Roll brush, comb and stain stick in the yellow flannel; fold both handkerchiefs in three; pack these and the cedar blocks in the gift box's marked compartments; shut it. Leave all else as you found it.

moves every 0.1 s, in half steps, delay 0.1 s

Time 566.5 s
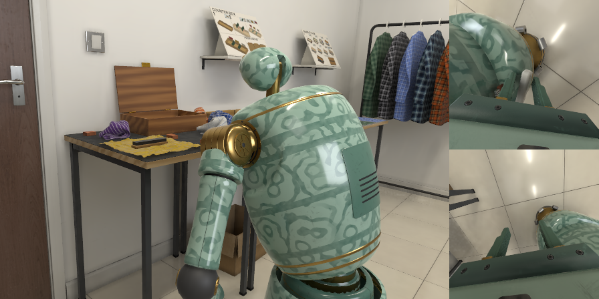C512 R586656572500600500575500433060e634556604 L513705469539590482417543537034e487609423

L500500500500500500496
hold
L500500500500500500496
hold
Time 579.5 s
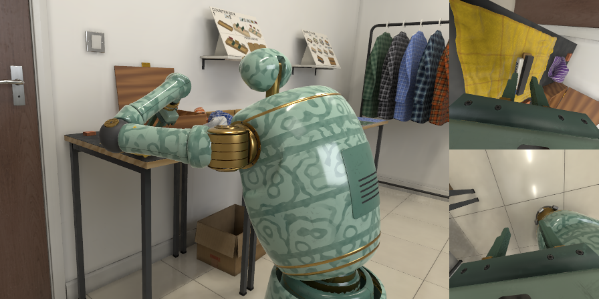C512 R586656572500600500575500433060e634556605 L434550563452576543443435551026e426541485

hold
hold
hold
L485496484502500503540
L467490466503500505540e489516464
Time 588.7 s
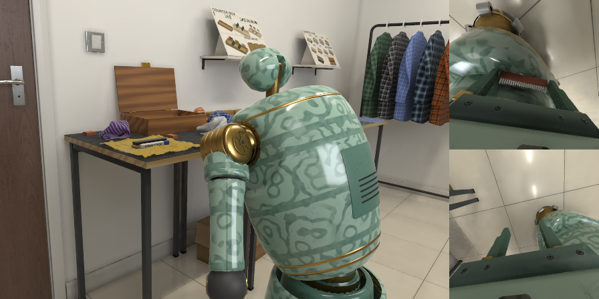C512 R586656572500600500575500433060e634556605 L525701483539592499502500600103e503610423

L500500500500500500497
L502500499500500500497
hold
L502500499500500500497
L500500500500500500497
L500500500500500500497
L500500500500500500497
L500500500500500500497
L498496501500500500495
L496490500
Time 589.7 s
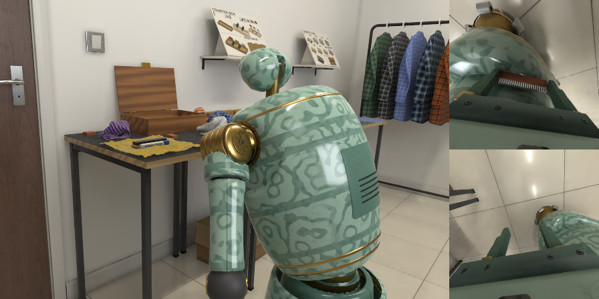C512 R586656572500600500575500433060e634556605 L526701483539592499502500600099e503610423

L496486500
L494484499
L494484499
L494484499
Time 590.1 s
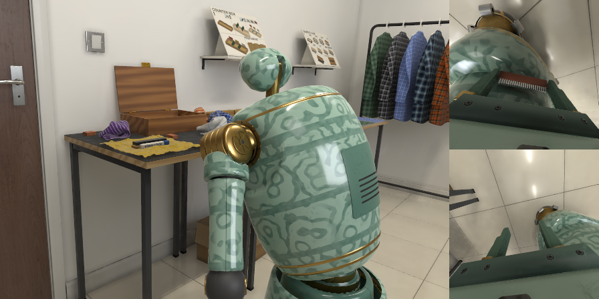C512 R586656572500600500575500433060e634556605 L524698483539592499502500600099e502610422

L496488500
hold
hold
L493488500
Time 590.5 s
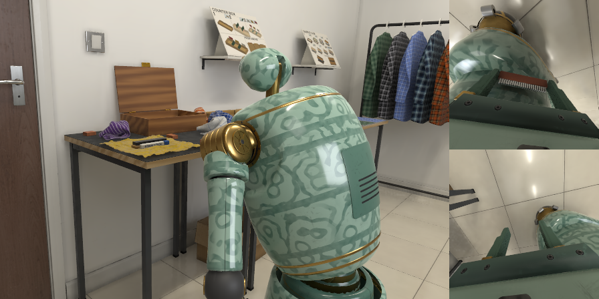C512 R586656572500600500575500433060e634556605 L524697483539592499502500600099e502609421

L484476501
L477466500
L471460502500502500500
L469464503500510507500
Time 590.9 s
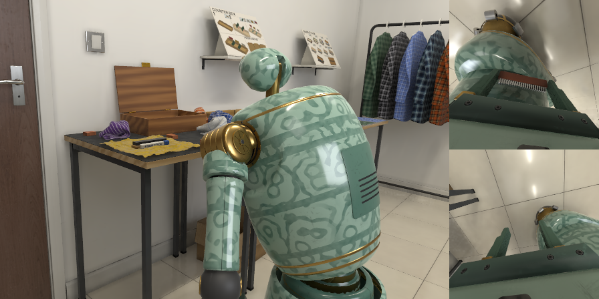C512 R586656572500600500575500433060e634556605 L520691484539592499502500600099e499608419

L469470503501518513500
L464472504502522515500e490500499
L463472505502524515500
L468476506502522515500
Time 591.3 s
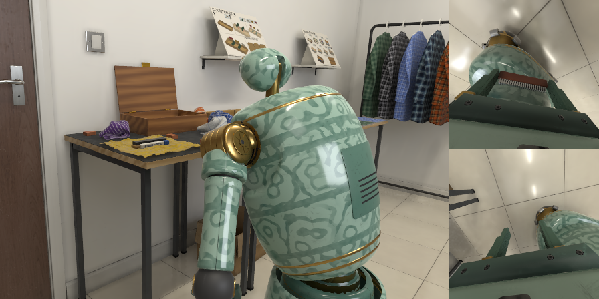C512 R586656572500600500575500433060e634556605 L512684484530595496516499599099e496607418

L474480504503516512500
L481484503501512509500
L487488501502510506500
L494494502
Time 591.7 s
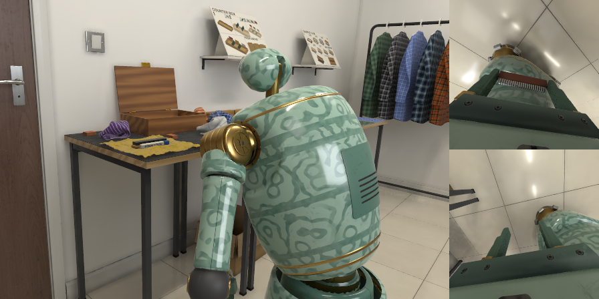C512 R586656572500600500575500433060e634556605 L507680485521598494528500596099e493607418

hold
L500500500
hold
L500498500
R500494500 L500494500
R500488500e506490494 L500488500e491488501
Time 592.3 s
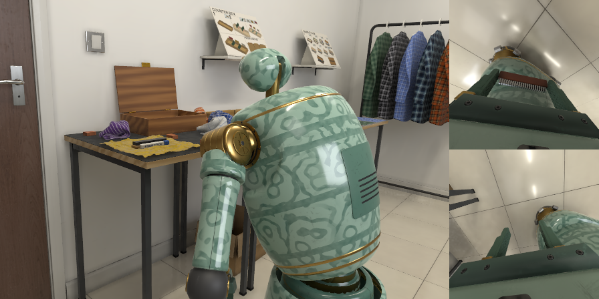C512 R586656572500600500575500433060e634556605 L506679485520598494529500596099e493607418

R500480500501500502500e510484489 L500480500e485480502
R502474499e510476489 L500472500501500502500e485472502
R500468500e510472489 L500466500e487468501
R500458500e510466489 L498460501e488464500
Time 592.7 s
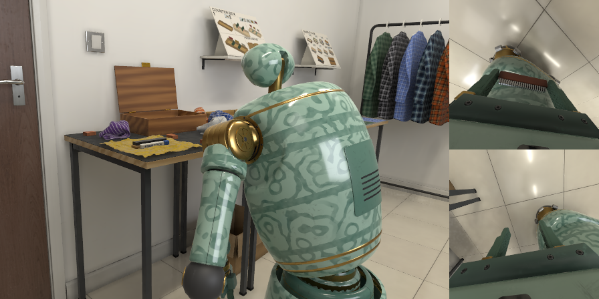C512 R586651572499600500575501433060e635552603 L506675486519598495529500596099e490603418

R501452497e511460491 L500454500e488462500
R500450500e511458491 L500450500e488460500
R500456500e510462489 L500454500e491460501
R500458500e510466489 L500458500e494460502
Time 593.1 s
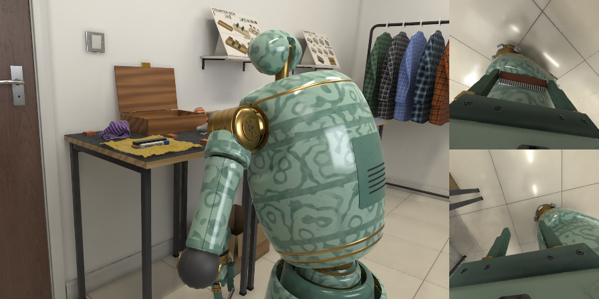C512 R586641572499600500575501433060e638544601 L506665486519598495529499596099e488595418

R500458500e511466488 L500460500e496460500
R502458499501500502500e511466488 L500460500e496460500
R502462499e510470489 L500462500e496460500
R500460500e510468489 L500460500e496460500
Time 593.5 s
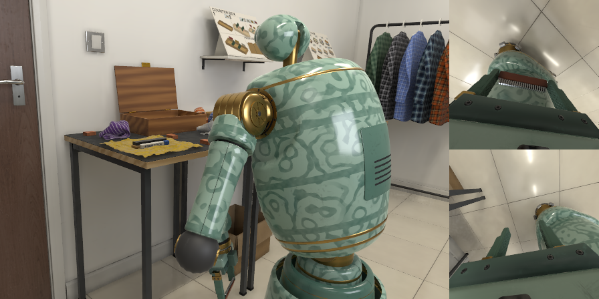C512 R586632572498600500575501433060e640536599 L506656486519598495529499596099e486586418

R500462500e510470489 L500460500e497460499
R500464500e507470489 L501462497e497460499
R500462500e507470489 L502462499e498458501
R502458499e510468489 L500458500e498458501
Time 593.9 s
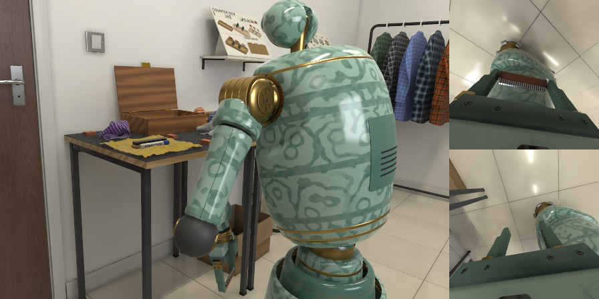C512 R586624572498600501574502433060e642528596 L506647486519598495529499596099e486577418

R502458499e508468490 L500458500e498458501
R500460500e508468490 L500462500e498458501
R500460500e506468491 L500460500e497458499
R500460500e506468491 L500458500e497458499
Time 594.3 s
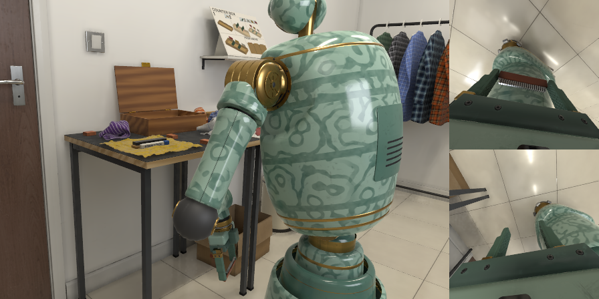C512 R586615572498600500574502433060e644521594 L506638486519598495529500596099e485568419

R500460500e506470491 L499460498e498458501
R502462499e506470491 L501462497e498458501
R502464499e506470491 L502464499e498458501
R500460500e505468492 L500460500e498458501
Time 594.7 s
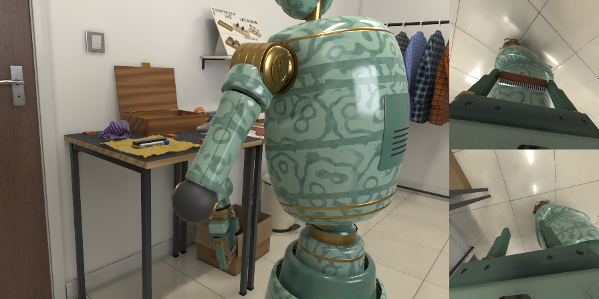C512 R586606572498600500574502433060e646513592 L506629486519598495529500596099e485559419

R500460500e505468492 L500460500e498458501
R502460499e505470492 L502462499e498458501
R502460499499500498500e505468492 L500460500e498458501
R502462499e505470492 L500460500e498458501
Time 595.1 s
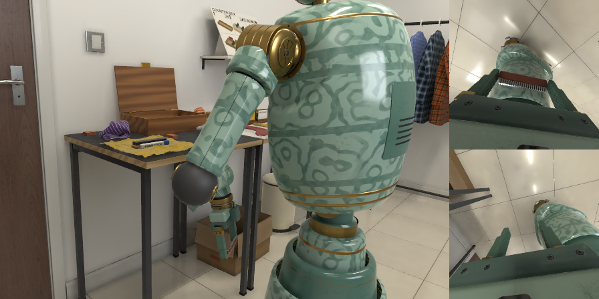C512 R586597572498600500574502433060e647506590 L506621486519598495529499596099e484549419

R500462500e505470492 L502462499e499458503
R500462500e503468493 L502462499e498456501
R500462500e503466493 L500460500e498456504
R502462499e503466493 L500462500e498456504
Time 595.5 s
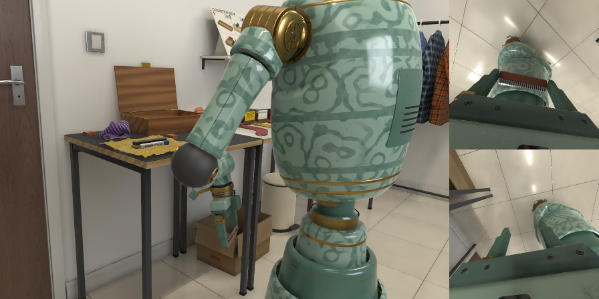C512 R586589572499600500574501433060e648499588 L506612486519598495529500596099e484540419

R500458500e505464492 L500460500e497454502
R499460498e503466493 L501460497e497454502
R501466497e502470492 L501466497499500498500e498456504
R500472500e502474492 L502472499e500460507
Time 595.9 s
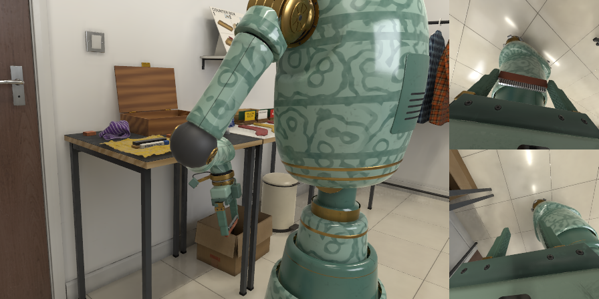C512 R586580572499600500574501433060e649491587 L506604485519598495529500596099e483530420

R500480500e501482494 L501480502e499470506
R500488500e499490498 L500488500e495482503
Le494494502
hold
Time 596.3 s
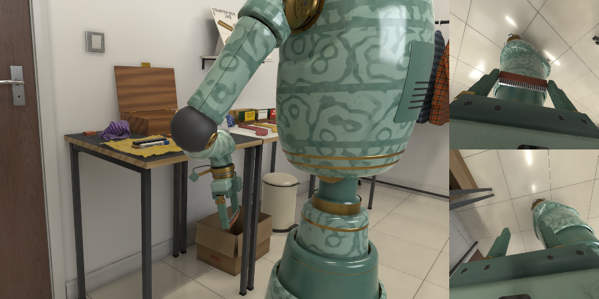C512 R586576572499600500574501433060e650487585 L506599485520598494529500596099e483523421

R502498499
hold
hold
R492492498500492500466 L496490505502502506500
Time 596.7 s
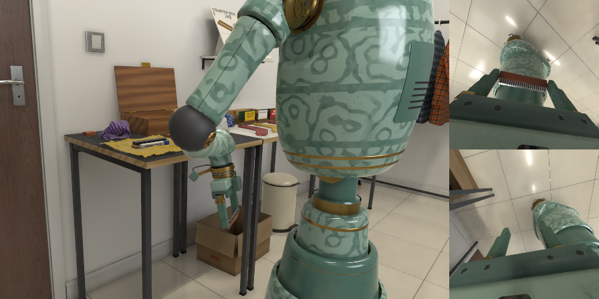C512 R586576572499600500574501433060e650487585 L506599485520598494529500596099e483523421

R482484497502484499500 L490478514504506510500
R471476495502476499500 L483468522507508515500
R464470495503472501500 L479460527510510520500
R459468495503468501500 L479454530511510521500
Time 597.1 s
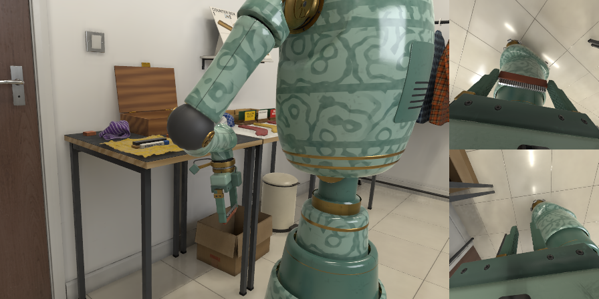C512 R583573571499600500581501442026e648488586 L504595488513599496532499595099e481523422

R460466492503466501500 L479454530508510521500
R460468492503468501500 L479454530508512521500
R459468495501468502500 L479454530509512522500
R459468495501468502500 L479454530511510521500
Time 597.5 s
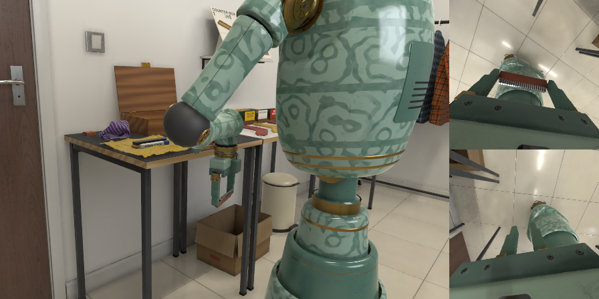C512 R574566570499600502593502463026e642493587 L499585495496600503541498591099e479522424

R461468494503468501500 L479454530511510521500
R462468493503468501500 L480456532509510522500
R462470493503468501500 L480458532508510521500
R464472492503468501500 L481458533510510520500
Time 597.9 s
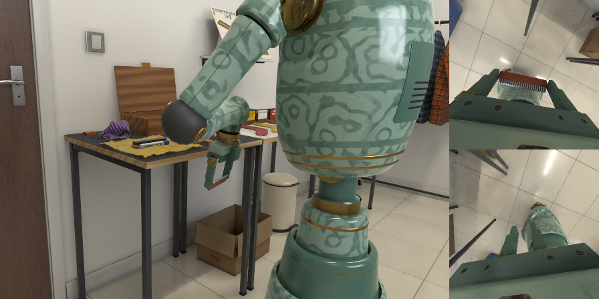C512 R565558568498600503599503488026e635496589 L494575501480597512548499588099e478521428

R466472491502468499500 L483458532511510521500
R466474491502468499500 L483460532514508522500
R468476490503468501500 L482462535516508521500
R468478487503468501500 L485464536514508519500
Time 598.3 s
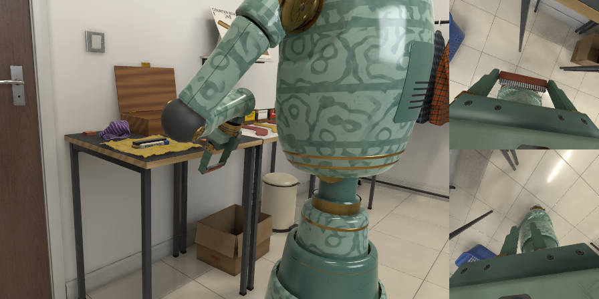C512 R557552566497600504599502513026e626499591 L490566509466592522554500584099e477521432

R470478486503468501500 L485466536514506519500
R470478486503468501500 L485464536517506520500
R473480487503468501500 L486464535517508520500
R474482485502468499500 L486466535514508519500
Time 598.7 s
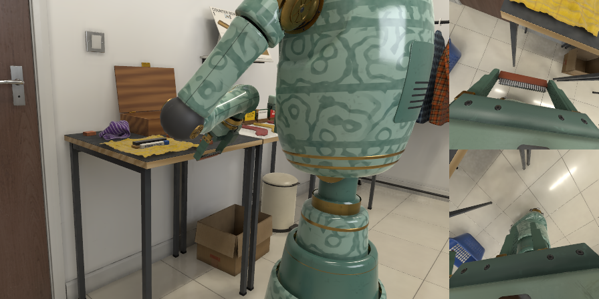C512 R550548563496600505593502537026e617500592 L486558517454582534559499581099e476520435

R476484484502468499500 L485466536514506519500
R476484484503468501500 L485466536516506521500
R476484484503470501500 L486466535514508519500
R477484486502472499500e470506498 L489468531513508518500
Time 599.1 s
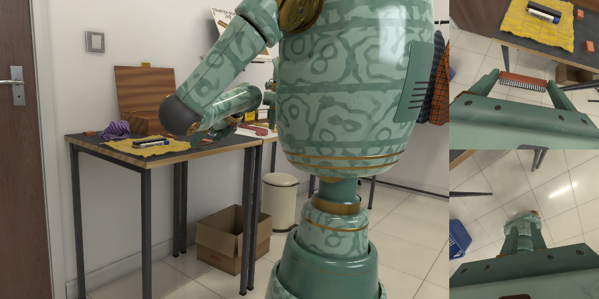C512 R544544560495600506581501559026e609501593 L483551525445570545563500578099e474519439

R481486488502476499500 L492474524511506514500
R487490491503482501500 L493480519509504511500
R491494494501488502500 L496486512507502507500
L497490507
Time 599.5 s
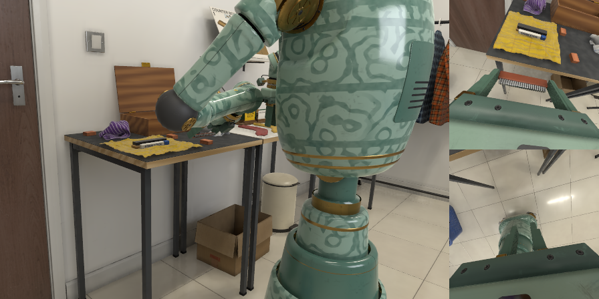C512 R540541558494600507569499573026e603501593 L480545530440559553566500575099e472517442

R499498498 L499496503501500502500
hold
hold
hold
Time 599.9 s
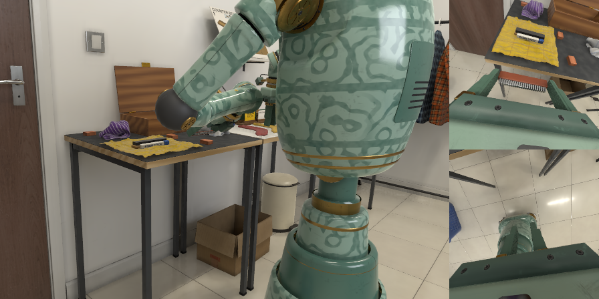C512 R539541557493600506567500574026e602501592 L480544531439557554567500575099e472517443

B502500500
B504500500
B507500500
B511500500
B514500500
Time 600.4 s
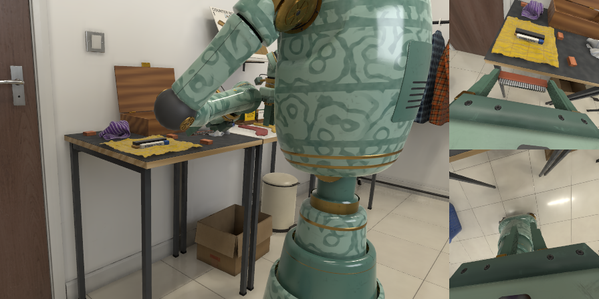C512 R538541558493600506567500574026e601501594 L479544532439557554567500575099e471517444

B516500500
B518500500
B521500500
B523500500
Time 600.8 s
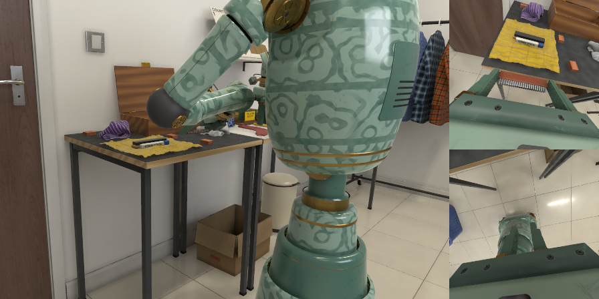C512 R533541563493600506567500574026e596501598 L474544537439557554567500575099e466517448

B525500500
B527500500
B528500500
B529500500
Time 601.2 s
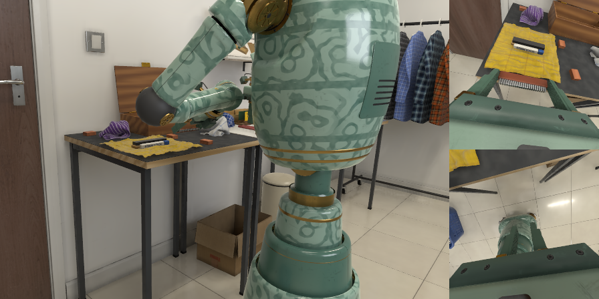C512 R525541570493600506567500574026e588501606 L466544545439557554567500575099e457517456

B530500500
B531500500
B531500501
B531500501
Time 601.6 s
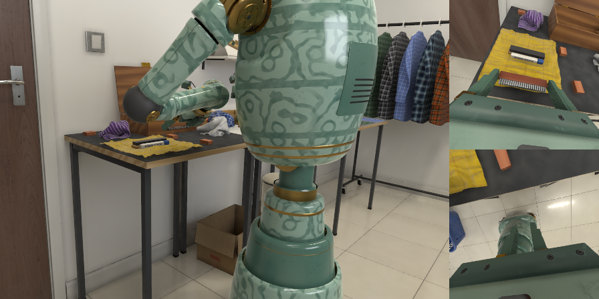C512 R515541579493600506567500574026e578501615 L456544554439557554567500575099e448517465

B530501500
B529501500
B528500500
B527500500
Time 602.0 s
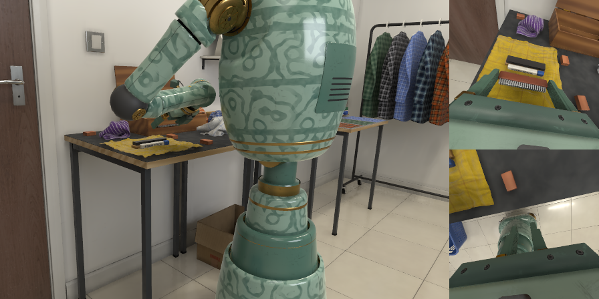C512 R504541588493600506567500574026e567501623 L445544562439557554567500575099e437517473

B525500500
B524500500
B522500500
B519500500
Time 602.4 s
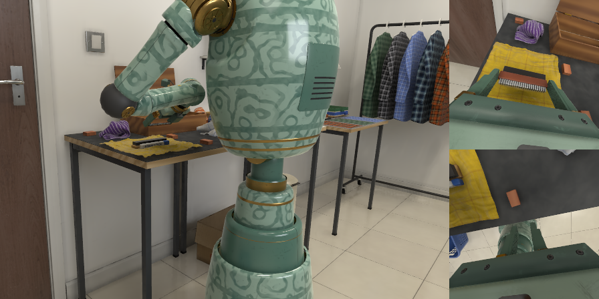C512 R496541596493600506567500574026e559501631 L437544570439557554567500575099e429517481

B516500500
B514500500
B511500500
B508500500
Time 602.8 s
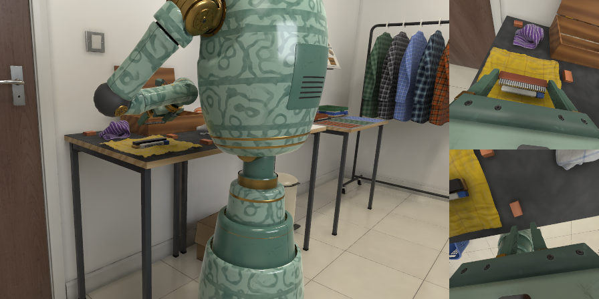C512 R490541601493600506567500574026e553501636 L431544575439557554567500575099e423517486

B505500500
hold
hold
hold
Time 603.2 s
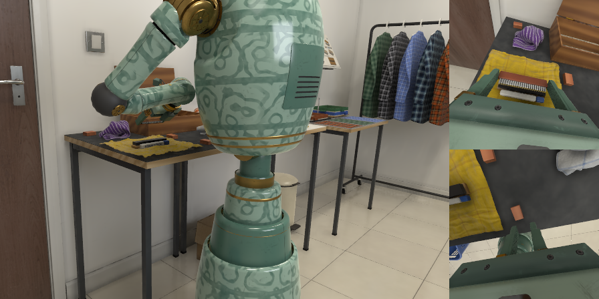C512 R488541603493600506567500574026e551501638 L429544577439557554567500575099e422517488

L498516508507500507500
L497532518512502516500
L500536519513504518500
L500536514512502516500
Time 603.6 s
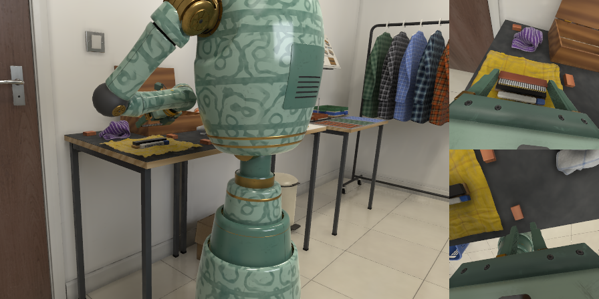C512 R489541602493600506567500574026e552501638 L429548579436551557567501574099e422517489

L500542507508500509500
L501542502
L500524500
L500506500500502500500
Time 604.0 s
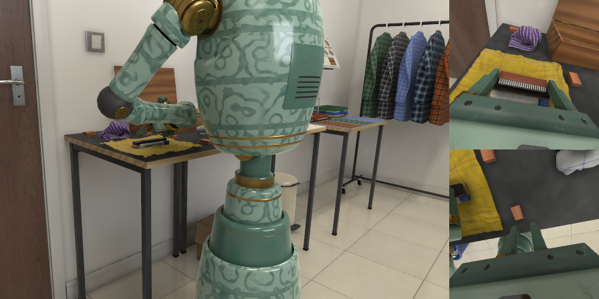C512 R489541602493600506567500574026e552501638 L429557581432542560567502574099e425519490

hold
hold
L502500499
L502502499
L502504499
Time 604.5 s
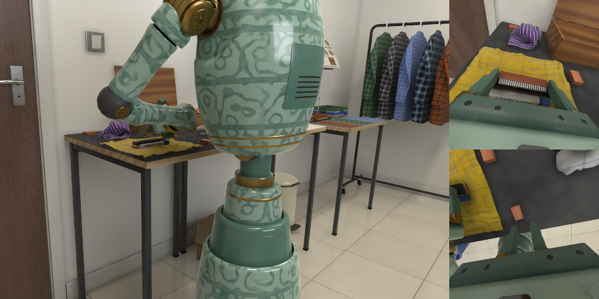C512 R489541603493600506567500574026e552501638 L429558581433542561568502574099e424519490

L502506499
L502506499
L500506500
L500506500
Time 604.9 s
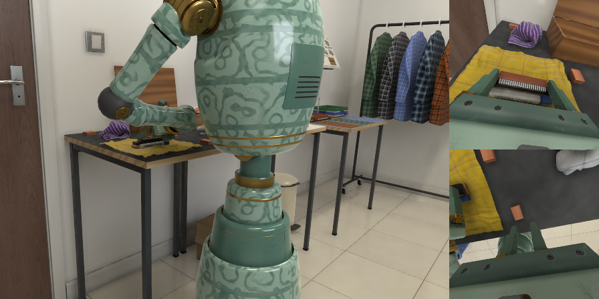C512 R489541602493600506567500574026e552501638 L429559581433542561568502574099e425519490

hold
L500500500
hold
hold
hold
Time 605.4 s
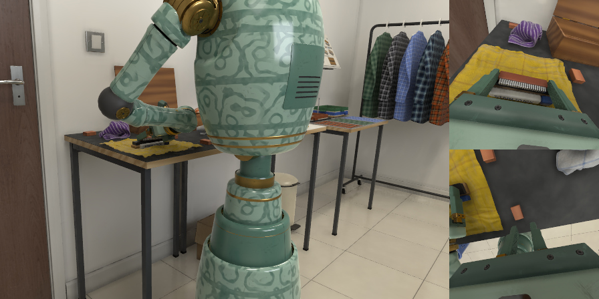C512 R489541602493600506567500574026e552501638 L429559581433542561568501574099e425519490

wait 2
L501500497498498501511
hold
L500498500
L500496500
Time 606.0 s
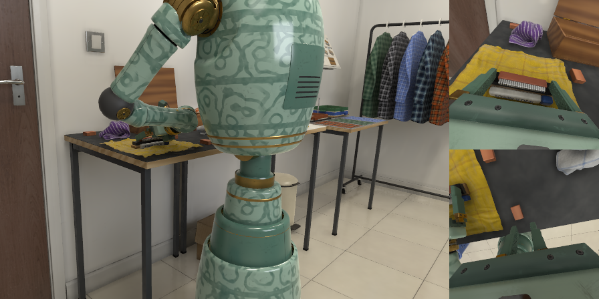C512 R489541602493600506567500574026e552501638 L429559581432542560567502574110e425520490

L502488499
L503482498
L504476495
L506472494
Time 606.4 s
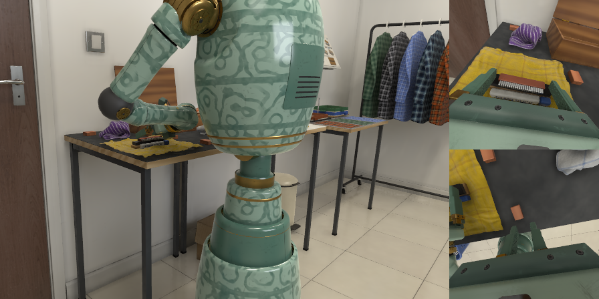C512 R489541602493600506567500574026e552501638 L429557580432542560567502574110e425520490

L504482495
hold
hold
R494506487499500498500 L505486485491498489460
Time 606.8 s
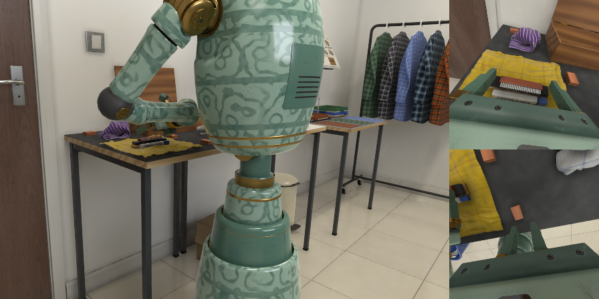C512 R489541602493600506567500574026e552501638 L430554580432542560567502574110e425519489

R488514474 L510474468482498478460
R487516468499500498500 L510472456480500475460
R487514468496500498500 L510478451480500475460
R486514471496500498500 L510488456480498475460
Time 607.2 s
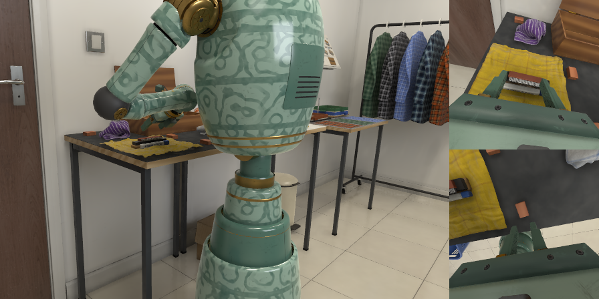C512 R486544597495600505567500574026e547504636 L432549572440560553567501574053e424519485

R486516471 L506498461478498476489
R486516471499500498500 L504504457478500476500
R486514471 L503504453478500476500e489490479
R485514472497500499500 L505504452478500476500
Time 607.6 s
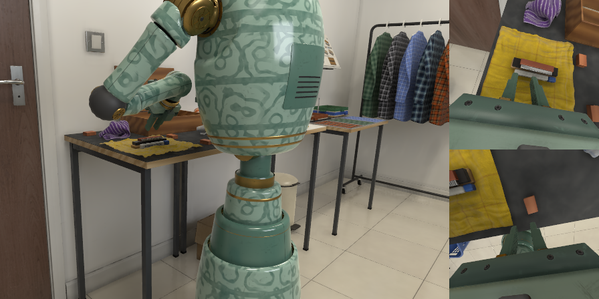C512 R483547591497600504567500574026e542507633 L434548563453578542567500574026e423518479

R485516472496500498500 L505504452478498476500
R483516473e478518476 L505504452478498476500
R482514471e480520475 L506504454478500476500
R485514472499500498500 L507506458478500476500
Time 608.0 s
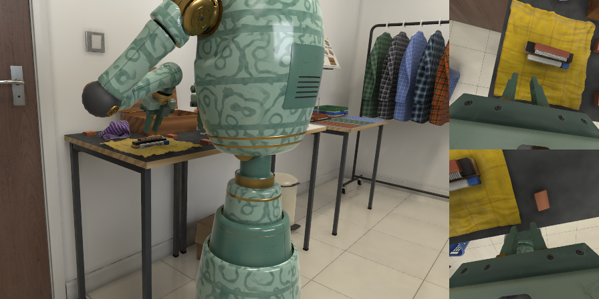C512 R479551584498600502567500574026e536510629 L435549552468591528567500574026e421516474

R485516472 L509508461478500476500
R483516473497500499500 L511514458475500475500
R485516472 L514520455478500476500
R487512475 L517522463482500478500
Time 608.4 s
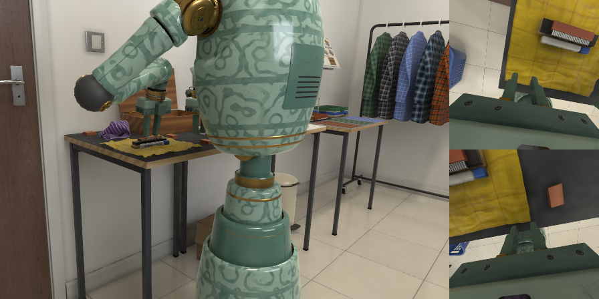C512 R476555578499600501567500574026e532513624 L437552543486598512567501574026e417512471

R489510479499500498500 L516522473484500482500
R490508485 L511516484487500487500
R494506490 L509510487490500492500
L505506492495500496500
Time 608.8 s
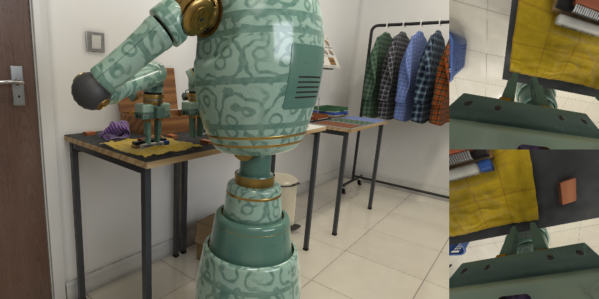C512 R473557574500600500567500575026e528515620 L440556538498600501567500574026e417511469

R501500497
hold
hold
R500512500 L502512499
R502524499 L505524497
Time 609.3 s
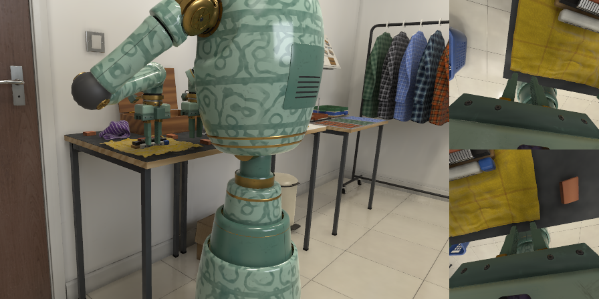C512 R473557574500600500567500574026e528515619 L440557537499600500567501574026e417510469

R503528498 L505530497
R501528497e517520482 L505530497e520516490
R500530500 L503528498e520516490
R502528499 L502526499
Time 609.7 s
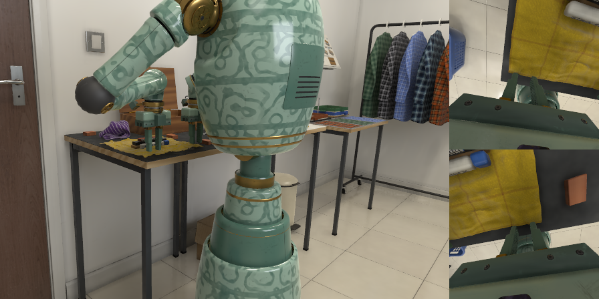C512 R473563573500600500567500575026e531519616 L441563536499600499567501574026e420513468

R502516499 L502516499500500500500
hold
hold
hold
R500500500
